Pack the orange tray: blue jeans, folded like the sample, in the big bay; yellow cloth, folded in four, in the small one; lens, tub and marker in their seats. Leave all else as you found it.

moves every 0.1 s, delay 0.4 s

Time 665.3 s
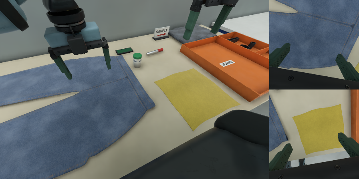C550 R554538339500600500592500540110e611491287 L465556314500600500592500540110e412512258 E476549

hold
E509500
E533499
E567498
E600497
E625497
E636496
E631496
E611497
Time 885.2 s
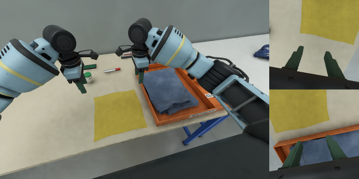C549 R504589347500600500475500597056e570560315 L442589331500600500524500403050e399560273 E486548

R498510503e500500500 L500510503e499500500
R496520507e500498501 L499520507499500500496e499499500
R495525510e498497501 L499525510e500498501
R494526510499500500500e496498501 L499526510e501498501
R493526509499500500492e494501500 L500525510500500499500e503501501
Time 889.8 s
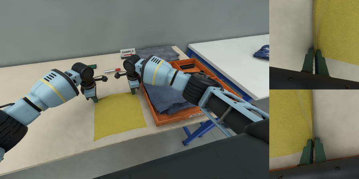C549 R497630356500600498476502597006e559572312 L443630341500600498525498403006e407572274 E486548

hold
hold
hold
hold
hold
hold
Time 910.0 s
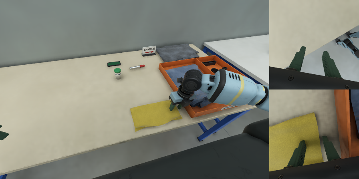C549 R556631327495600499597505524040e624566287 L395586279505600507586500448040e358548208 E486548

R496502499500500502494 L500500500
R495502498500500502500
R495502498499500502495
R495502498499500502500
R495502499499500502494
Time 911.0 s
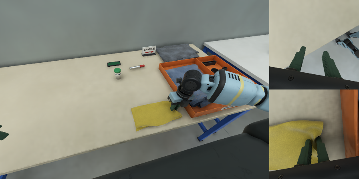C549 R553631327491600498597509524013e623567287 L395586279504600507586500448040e358548208 E486548

R499503499500500500495
hold
R500503500
hold
R500502500
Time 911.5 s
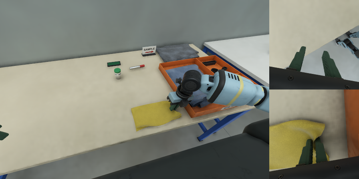C549 R552631326490599498597510524005e623567287 L395586279504600507586500448040e358548208 E486548

R499496500500500498500e498496504
R497490499500500496500
R496486499501500496500
R497484499501500495490
R497484500501500495500
R497486500501500496500
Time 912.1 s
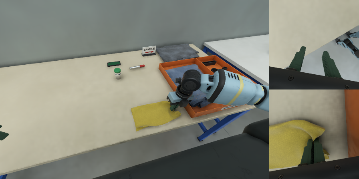C549 R551628326492600498597508524003e622566288 L395586279504600507586500448040e358548208 E486548

R498491500501500497500
hold
hold
R500500500
hold
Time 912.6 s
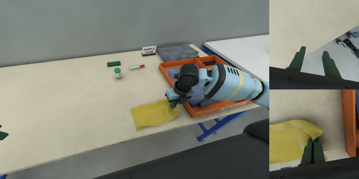C549 R550621326500600500597500524003e620565291 L395586279504600507586500448040e358548208 E486548

hold
R489491497501500496500
R478482494502500491500
R473478494503500488500
R474480494503500488500e464492528
R477486494502500489500e466486525
R480492495502500490500e468485521
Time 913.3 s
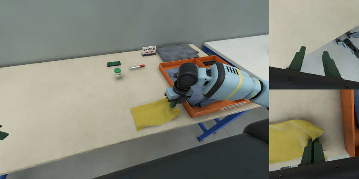C549 R547619325504600502597496524003e614565296 L395586279504600507586500448040e358548208 E486548

R481496495502500491500e469486518
R480497495502500491500e468486517
R480496495502500491500e467484516
R482496496502500492500e468484513
R489497498501500495500e480490507
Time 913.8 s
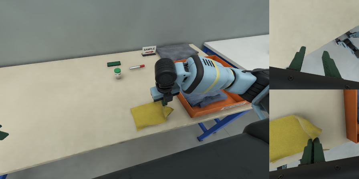C549 R535611322524597506594475523003e596559309 L395586279504600507586500448040e358548208 E486548

hold
hold
hold
hold
hold
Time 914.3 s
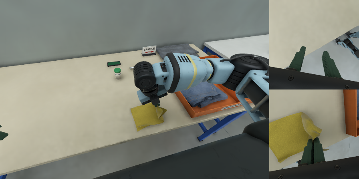C549 R527609320536593509590462522003e584553314 L395586279505600507586500448040e358548208 E486548

R491503497501500497500e485496504
R483507495502500494500e470491507
R478508495502500492500e462489507
R478507495502500492500e461488505
R479507494502500492500e461489503
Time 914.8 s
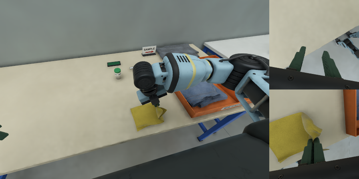C549 R525610319537592509590461522003e582553314 L395586279504600507586500448040e358548208 E486548

R480508494501500493500e462490501
R484510496501500493500e464491499
R488511497502500493500e467492498
R489512497502500493500e467493496
R490512497502500493500e468495495
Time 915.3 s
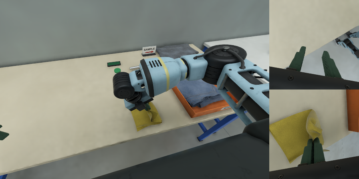C549 R514614317551585512583448520003e561547317 L395586279504600507586500448040e358548208 E486548

R489512498502500493500e468496493
R490513497502500493500e469499492
R492513498501500495500e476503493
R494514498
R497509499
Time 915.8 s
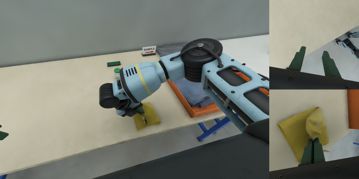C549 R508621315562577515575436518003e543544314 L395586279504600507586500448040e358548208 E486548

hold
hold
R500500500
R500500500500500501510
R500500500499500503507
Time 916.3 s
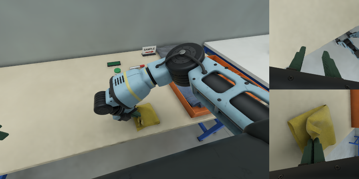C549 R506626314565574516572433517003e536546312 L395586279504600507586500448040e358548208 E486548

R500500500499500505515
R499501500499500507500
R499501500498500508500
R499502500497500510500
R498502499497500513500
R498503499497500514500
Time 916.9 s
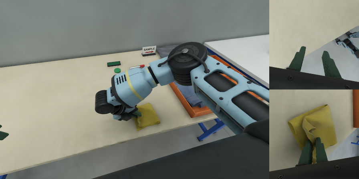C549 R505626314561578515576437518018e540545313 L395586279505600507586500448040e358548208 E486548

R498503499497500515500
R498503499496500515500
R497503499496500515500
R497503498497500515500e527500502
R497502498497500514500
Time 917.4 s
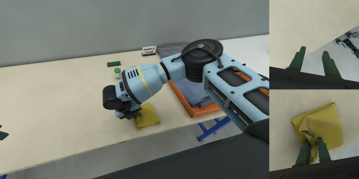C549 R504627314543590511587456521018e552545316 L395586279505600507586500448040e358548208 E486548

R493501497497500510500
R489500496498500505500
R487501495499500503500
R487501496500500503500
R487500496500500503500
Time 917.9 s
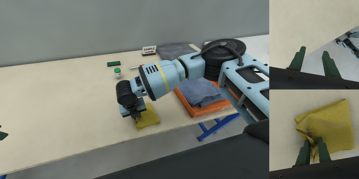C549 R503628313517598505596482523018e565545317 L395585279505600507586500448040e358548208 E486548

R487500496499500503500
R487501495499500503500
R488499495
R494491498500500501500
R500483501
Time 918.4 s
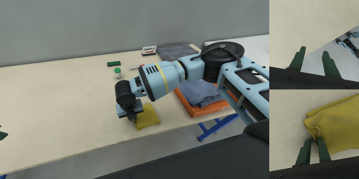C549 R496628310511599503597489523018e562547317 L395585279504600507586500448040e358548208 E486548

R503479502e506485500
R504479503500500500514e506485500
R508484505e510489500
R513491506500500500527e515494500
R516494507e517495499
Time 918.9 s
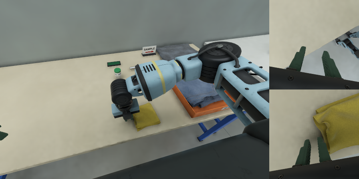C549 R493624309509600502597491523018e562544317 L395585279505600507586500448040e358548208 E486548

R516495506
R510497504
hold
hold
hold
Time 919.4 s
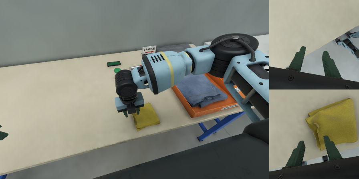C549 R498617312508600503597491523045e569541317 L395586279504600507586500448040e358548208 E486548

R512502504499500502500
R525505507498499505497
R531506509498499506500
R530506509498500506500
R530506508499500505500e537502490
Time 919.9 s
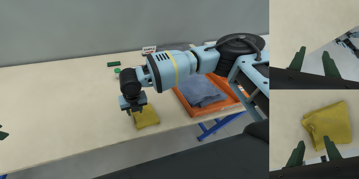C549 R500617313508600503597492523045e572541316 L395586279505600507586500448040e358548208 E486548

R530506509499500505500e537501488
R529505509498500506500
R528506508498500505497
R518511505499500503500
R507514502
